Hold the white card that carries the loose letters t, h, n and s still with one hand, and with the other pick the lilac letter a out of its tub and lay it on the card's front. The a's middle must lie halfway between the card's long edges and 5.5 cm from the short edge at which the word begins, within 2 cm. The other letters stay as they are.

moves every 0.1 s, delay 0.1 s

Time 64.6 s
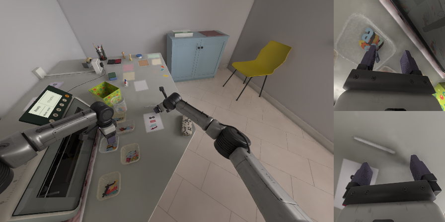C547 R490636384460576550576497565094e564602301 L421635324484597483427500569062e392569262

hold
hold
L499500499
L498499499
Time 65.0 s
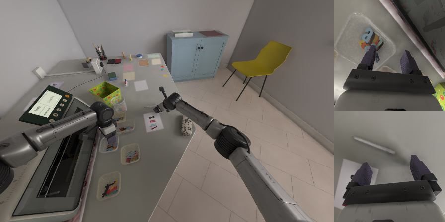C547 R490636384460576550576497565094e564602301 L421635324484597483427500569062e392569262

L498499499
hold
L498500499
hold
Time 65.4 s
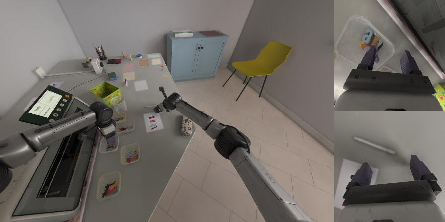C547 R490636384460576550576497565094e564602301 L420635324484597483427500569062e391569262

hold
hold
hold
hold
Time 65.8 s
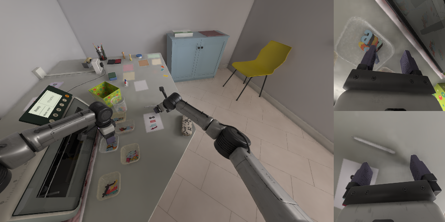C547 R490636384460576550576497565094e564602301 L420635324484597483427500569062e391569261

hold
hold
hold
hold
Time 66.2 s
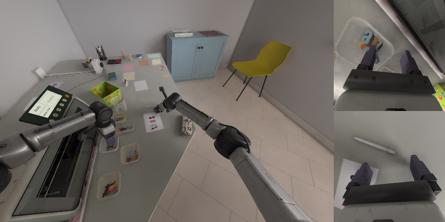C547 R490636384460576550576497565094e564602301 L420635324484597483427500569062e391569261

hold
hold
L501499498
L503499497
L504500497
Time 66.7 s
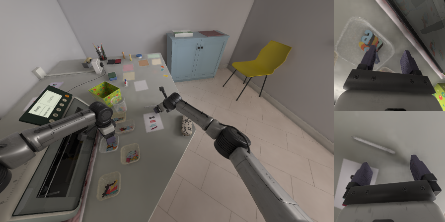C547 R490636384460576550576497565094e564602301 L420635324484597483427500569062e391569261

L505502499
L505503500
L505502501
L503501500
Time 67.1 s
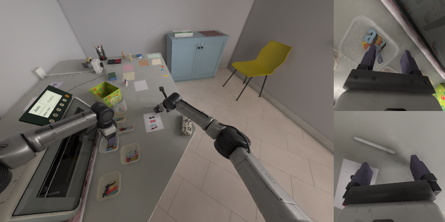C547 R490636384460576550576497565094e564602301 L422635323484597483427500569062e391569261

hold
hold
hold
L499500499501498500504
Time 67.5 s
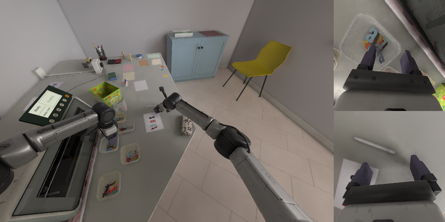C547 R490636384460576550576497565094e564602301 L423635323484597483427500569062e392569262

L499500498501494500500
L499500496502490500500
L499501495502487500500
L498502495502486501500e495497495
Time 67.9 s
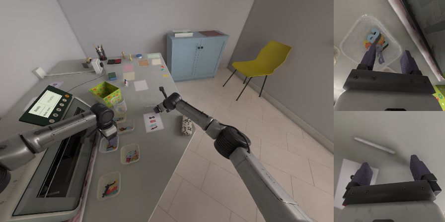C547 R490636384460576550576497565094e564602301 L422636322486598484419498558066e390569260

L498501495502485501500e496498497
L498500495501487500500e495500496
L499501496501489500500e496498496
L500502498501493500500e498499498
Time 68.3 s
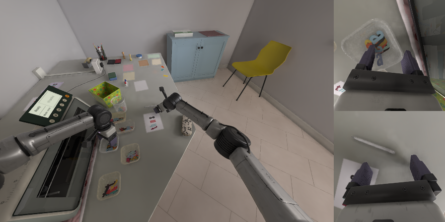C547 R490636384460576550576497565094e564603301 L422636320489598484410497543066e388569259

L501502501
hold
hold
hold
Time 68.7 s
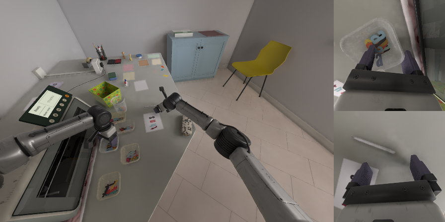C547 R490636384460576550576497565094e564602301 L422637320489598484408496539066e388569259

L499500501
L499501502
L499501501
L498501500
L497500499
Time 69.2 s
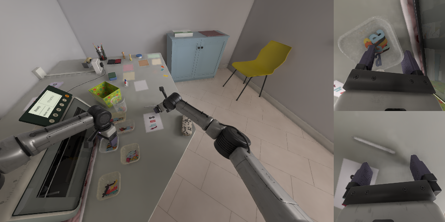C547 R490636384460576550576497565094e564602301 L421637320489598484408496539066e388569259

hold
L499499500
L499500500
hold
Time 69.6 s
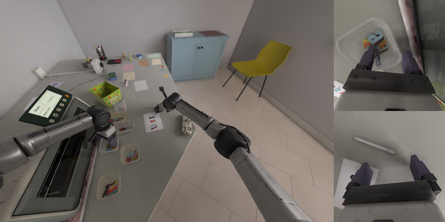C547 R490636384460576550576497565094e564602301 L421637320489598484408496539066e388569259

hold
hold
hold
hold
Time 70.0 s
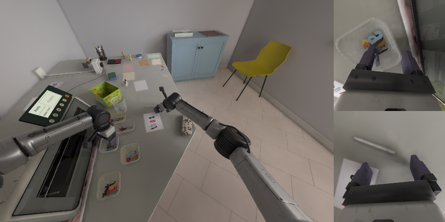C547 R490636384460576550576497565094e564602301 L420637320489598484408496539066e388569259

L499500501
L498500501
L498500500
L498500500
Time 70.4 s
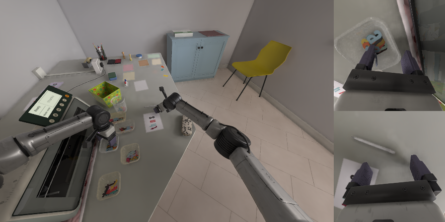C547 R490636384460576550576497565094e564602301 L420637320489598484408496539066e388569259

hold
hold
hold
L500499498
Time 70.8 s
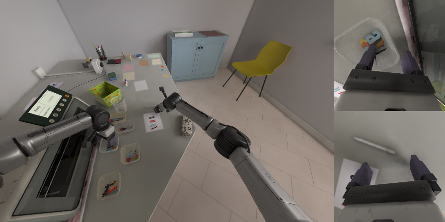C547 R490636384460576550576497565094e564602301 L420637320489598484408496539066e388569258

L500499497
L500499497
L500500497
L500500496
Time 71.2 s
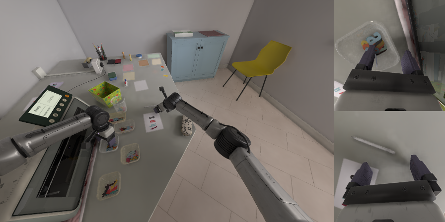C547 R490636384460576550576497565094e564602301 L420637319489598484408496539066e387569258

L501499496
L502499497
L502499498
hold
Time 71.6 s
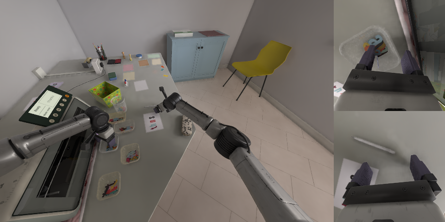C547 R490636384460576550576497565094e564602301 L420636318489598484408496539066e386569257

L501500499
hold
L500500500
L500499500
L500497500
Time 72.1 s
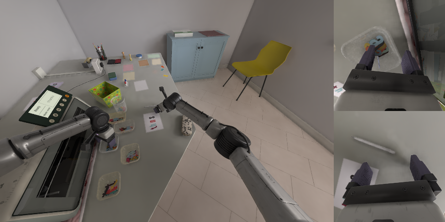C547 R490636384460576550576497565094e564602301 L420636318489598484408496539066e386569257

L500493500
L500486500
L500481500
L501480499500498500500
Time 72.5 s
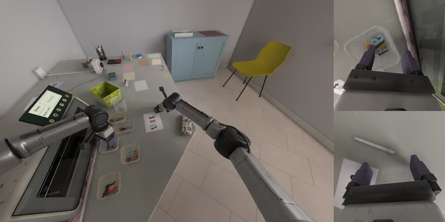C547 R490636384460576550576497565094e564602301 L420632318489598484408496539066e386566256

L503482499500496500497
L506490498501492499500
L508498498502489498500
L509502498501488498500e500500500
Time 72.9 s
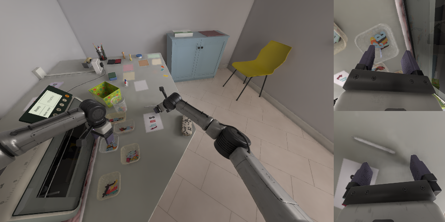C547 R490636385460576550576497565094e564602301 L422626317492598484405497531066e385564256

L509503498501488498497e501498501
L509502498501488498500
L508502498502488498497
L507502498501491499500
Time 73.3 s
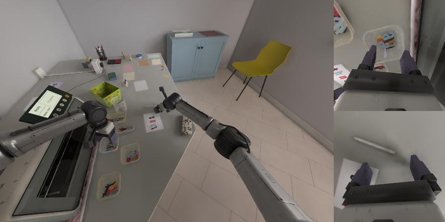C547 R490636384460576550576497565094e564603301 L426627317497599485401499515060e385564256

L505501499501494499497
hold
L500500500500499500497
hold
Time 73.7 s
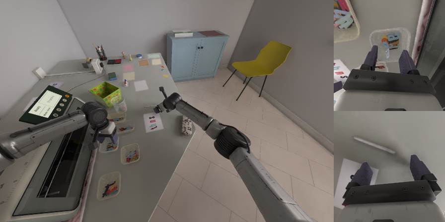C547 R490636384460576550576497565094e564603301 L428627316500599486400500505054e384565255

L500501500500500500497
hold
L500500499500500500497
hold
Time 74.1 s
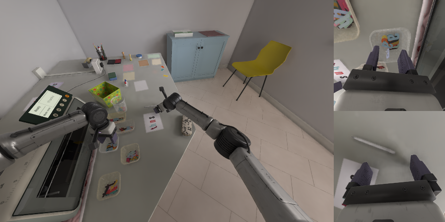C547 R490636384460576550576497565094e564603301 L428627316499599486400500505048e385565255

L500500500500500500497
hold
L500500500500500500497
hold
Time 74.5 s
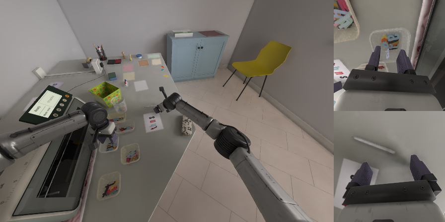C547 R490636384460576550576497565094e564603301 L428627316499599486400500505039e385565255

L500500500500500500497
hold
L500500500500500500497
hold
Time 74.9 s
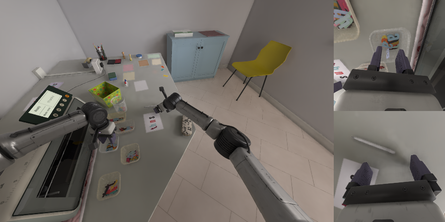C547 R490636384460576550576497565094e564603301 L428627316499599486400500505036e385565255

L500500500500500500497
hold
L500500500500500500497
hold
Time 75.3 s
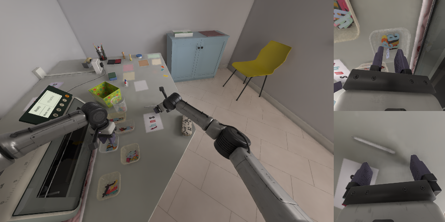C547 R490636384460576550576497565094e564603301 L428627316499599486400500505030e385565255

L500500500500500500497
hold
L500500500500500500497
hold
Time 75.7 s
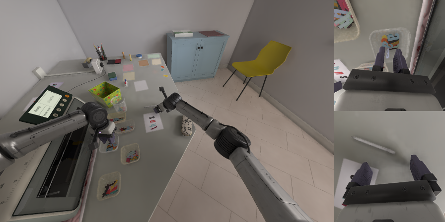C547 R490636384460576550576497565094e564603301 L428627316499599486400500505024e385565255

L500501499500500499497
L500503499501500497500
L499505500502500495497
L499506500503499494500
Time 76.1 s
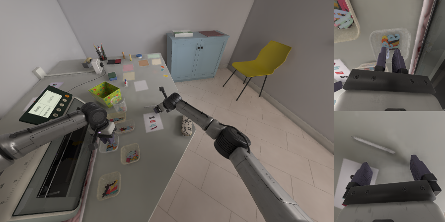C547 R490636384460576550576497565094e564603301 L428628316501599487400502505018e384565255

L499507500503499494497
L500507500502499496500
L500508499501500498500
L501509499
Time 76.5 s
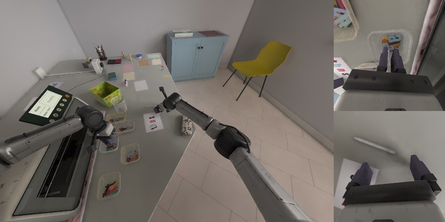C547 R490636384460576550576497565094e564603301 L427631316509599491401510504012e381568252

L501508500
L501508500
L500508500500500500503
L500507500
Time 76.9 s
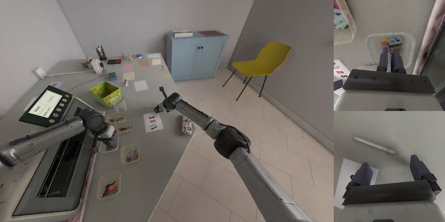C547 R490636384460576550576497565094e564603301 L428634316510599491401510504012e381570252

L501505500
L501503500
hold
hold
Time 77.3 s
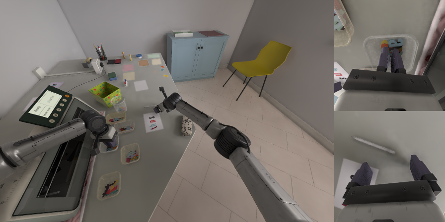C547 R490636384460576550576497565094e564603301 L428637316510599491401510504012e382572253

hold
L500500500500500500497
hold
hold
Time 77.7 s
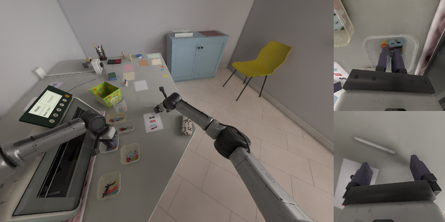C547 R490636384460576550576497565094e564603301 L428637316510599491401510504015e382572253

L500500500500500500497
hold
L500500500500500500497
hold
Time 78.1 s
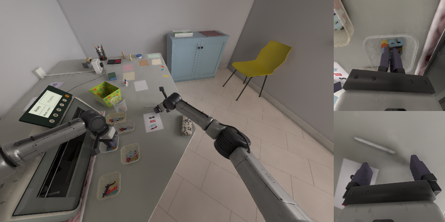C547 R490636384460576550576497565094e564603301 L428637316510599491401510504009e382572253

hold
hold
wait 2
L500498499
L500495499
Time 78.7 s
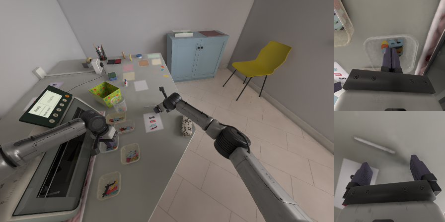C547 R490636384460576550576497565094e564603301 L428637316510599491401510504001e381571253

L500492500
L500489500
L500485500
L499482500499502501500e500488499
